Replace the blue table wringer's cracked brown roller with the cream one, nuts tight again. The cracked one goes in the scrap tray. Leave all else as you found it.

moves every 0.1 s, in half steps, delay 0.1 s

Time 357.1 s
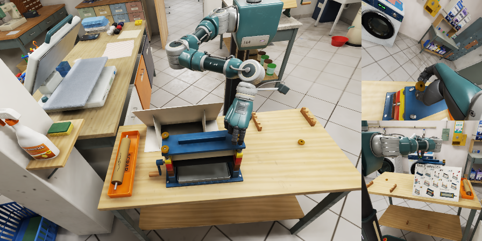C544 R540630356499600498453497412024t515528624i523567625m507567624r490542557l478541552e492587437

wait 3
R515500505
R524502505
R522508506
R511512504
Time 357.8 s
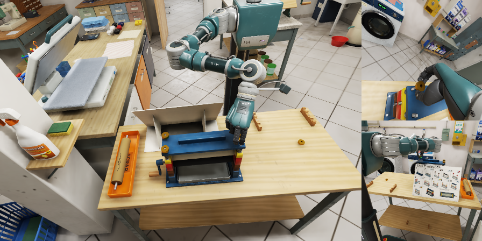C544 R542630356499600498453497412024t515528624i523567625m507567624r490542557l478541552e493587436

R505514503
R503512504
R503508504
hold
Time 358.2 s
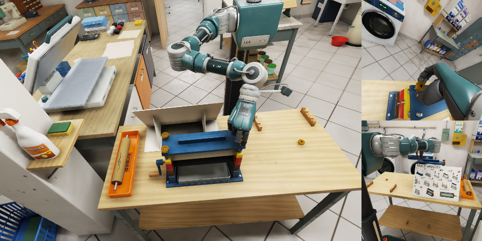C544 R544633356498600498453497412024t515528624i523567625m507567624r490542557l478541552e494588436

hold
R502498502
hold
R502504502
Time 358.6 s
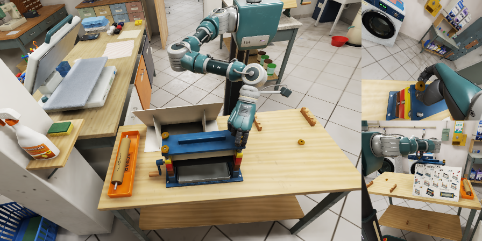C544 R543634356498600498453497412024t515528624i523567625m507567624r490542557l478541552e494589436

R503512504
R503516504
hold
hold
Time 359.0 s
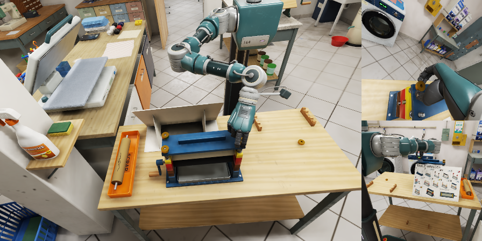C544 R544636356499600498453497412024t515528624i523567625m507567624r490542557l478541552e494590436

R502498502500498500500
hold
hold
Rt501504500i500498500m500498500
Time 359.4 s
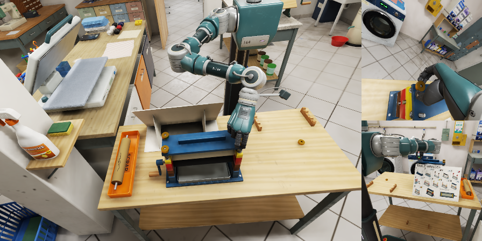C544 R543636356499600498454497411024t515528624i523567625m507567624r490542557l478541552e494590436

Rt500501500i500499500m500499500
Rt500499500i500501500m500501500
hold
Rt500498500i500502500m500502500
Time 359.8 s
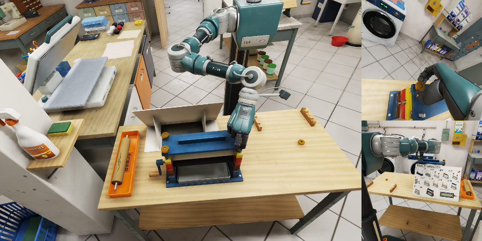C544 R543636356499600498454497411026t515527624i524568625m507568625r490542557l478541552e494590436

Rt500497500i500503500m500503500
Rm500503500
R503500504t500497500i500503500r500500502l501498502
Rt500497500m500502500l501498503
Rr500499506l500499506
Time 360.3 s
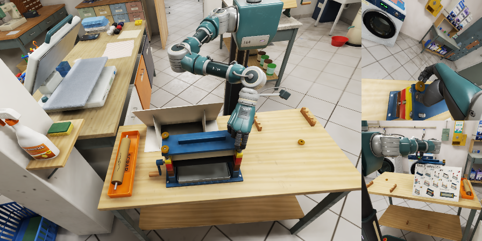C544 R544636356499600498454497411033t515524624i524571625m507571625r490542558l478541552e494590436

R502496502t501498500i500501500
R502488502r500501503
R502476502r500500502l501500502
R503468504
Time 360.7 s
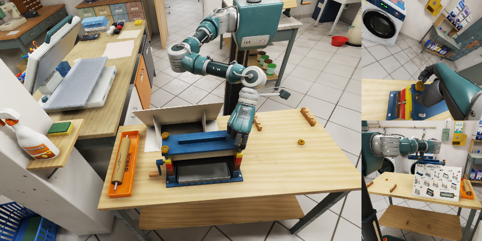C544 R544636356499600498454497411036t515521624i524573625m507573625r490541564l478540558e494590436

R505462503t500496500i500503500m500503500
R514456507500498500500r500499501e503474495
R531452514500494500500
R566466531500488500500
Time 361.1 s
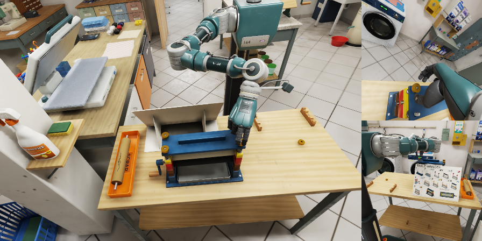C544 R544629356499600498454497411042t515519624i524575625m507575625r490541565l479539559e494586435

R601486544500480500500
R619514551500476500500
R619532551500474500500e544514475
R610552549500474500500
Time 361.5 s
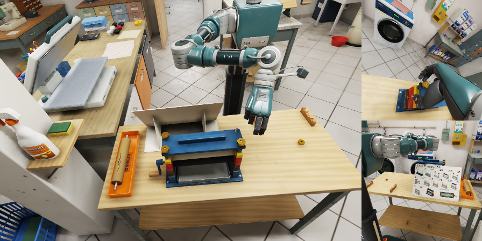C544 R561625364499600497465497406043t515518624i524576625m507576625r490540566l479539559e500585432

R606566548500474500500
R601580546502474500500
R601580546500474500500
R601582544500474500500e556540484
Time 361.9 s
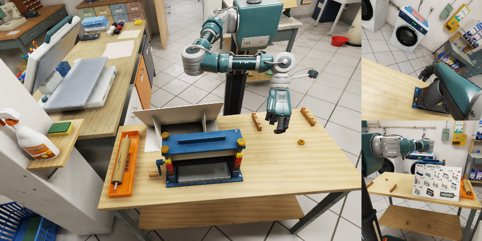C544 R580636372499600497480497402043t515518624i524576625m507576625r490540566l479539559e509592427

R601582546500474500500
R601582544500474498500
R601582544500474498500
R601580544500474500500e569548498
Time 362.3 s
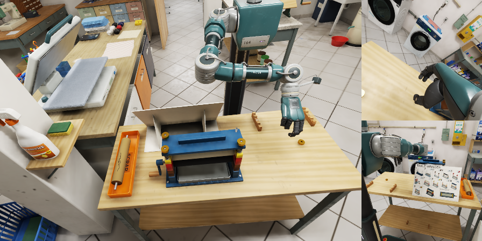C544 R600653380499600498498498400043t515517624i524576625m507576625r490540566l479539559e521601425

R601582544500474500500e573540499
R599582545498474500500
R592584542498474498500
R575586536500480498500
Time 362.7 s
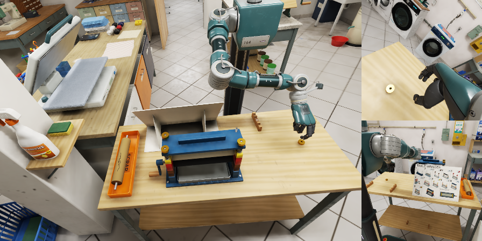C544 R621669389500600498517498401043t515517624i524576625m507576625r490540566l479539559e536610424

R552586524500486500500e547544519
R527574513e532534516
R511556506e517524513
R502530502500500498500
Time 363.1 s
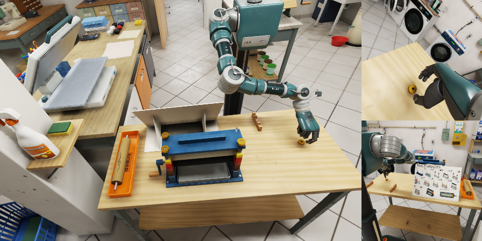C544 R635688395500600498529498404043t515517624i524576625m507576625r490540566l479539559e547619428

R498510502
hold
hold
hold
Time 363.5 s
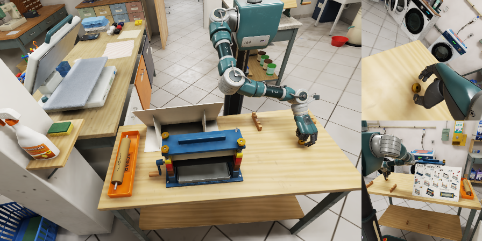C544 R635692395501600498529497404043t515517624i524576625m507576625r490540566l479539559e547621429

hold
hold
R500500500
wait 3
R500512502
R503526504
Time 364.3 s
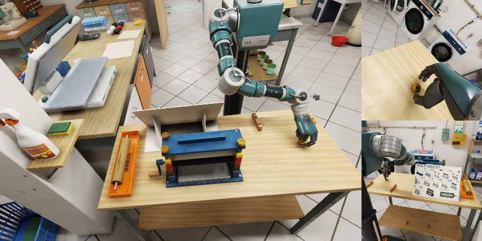C544 R635692395501600498529497404043t515517624i524576625m507576625r490540566l479539559e547621429

R503530504
R503524504t500503500i500498500m500498500
R500512502t500508500i500492500m500492500
Rt500511500i500489500m500489500
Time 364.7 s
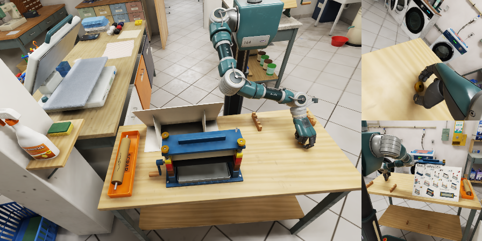C544 R635697395501600498529497404043t515518624i524576625m507576625r490540566l479539559e548624430

Rt500502500i500498500m500499500
Rt500504500i500499500m500499500r500500499l500500499
Rt500506499i500498499m499498499r500500497l500500497
hold
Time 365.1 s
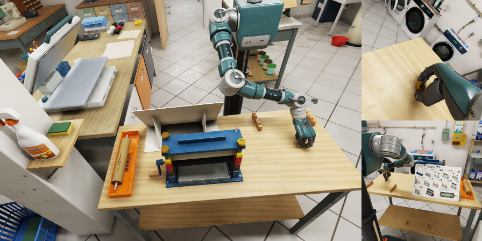C544 R635698395501600498529497404029t515525624i524569625m507569625r490540566l479539559e548624431

Rt500505499m500497499r500500497l501500497
R500498502i499498500r500500497
R500484502l501501498
R500468502r500501497l500501498
